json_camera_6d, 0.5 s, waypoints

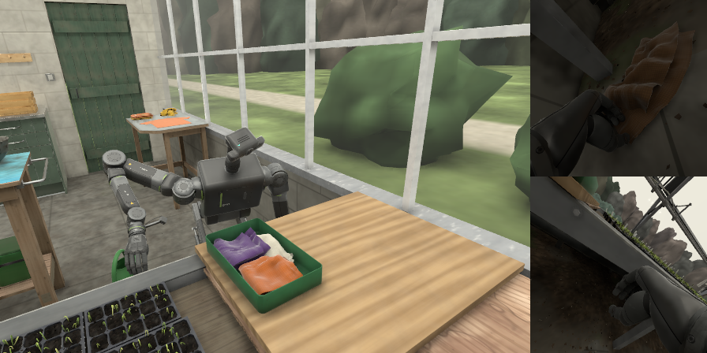R -442 349 1156, 16 99 -3, 27 -7 -96, 19, tips 15 30 124, 21 64 126, 4 63 125, -12 64 122, -28 66 110. L 215 772 1769, 5 93 35, -77 -19 61, 21, tips 14 -22 125, 21 -58 126, 4 -58 125, -12 -58 122, -28 -59 109. Base. Camera 1379, -4 -93 -36
{"right": {"position": [-0.442, 0.349, 1.156], "rotation": [0.950, -0.143, 0.276, 0.268, -0.073, -0.961], "gripper": 0.019, "thumb": [0.015, 0.030, 0.124], "index": [0.021, 0.064, 0.126], "middle": [0.004, 0.063, 0.125], "ring": [-0.012, 0.064, 0.122], "little": [-0.028, 0.066, 0.110]}, "left": {"position": [0.215, 0.772, 1.769], "rotation": [-0.639, 0.300, -0.709, -0.768, -0.193, 0.610], "gripper": 0.021, "thumb": [0.014, -0.022, 0.125], "index": [0.021, -0.058, 0.126], "middle": [0.004, -0.058, 0.125], "ring": [-0.012, -0.058, 0.122], "little": [-0.028, -0.059, 0.109]}, "base": [0.000, 0.000, 0.000]}

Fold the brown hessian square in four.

{"right": {"position": [-0.442, 0.349, 1.156], "rotation": [0.950, -0.143, 0.276, 0.268, -0.073, -0.961], "gripper": 0.019, "thumb": [0.015, 0.030, 0.124], "index": [0.021, 0.064, 0.125], "middle": [0.004, 0.064, 0.125], "ring": [-0.013, 0.064, 0.122], "little": [-0.028, 0.066, 0.110]}, "left": {"position": [0.221, 0.773, 1.765], "rotation": [-0.646, 0.297, -0.703, -0.762, -0.189, 0.620], "gripper": 0.007, "thumb": [0.015, -0.026, 0.125], "index": [0.021, -0.047, 0.125], "middle": [0.004, -0.048, 0.126], "ring": [-0.012, -0.048, 0.122], "little": [-0.028, -0.050, 0.109]}, "base": [0.000, 0.000, 0.000]}
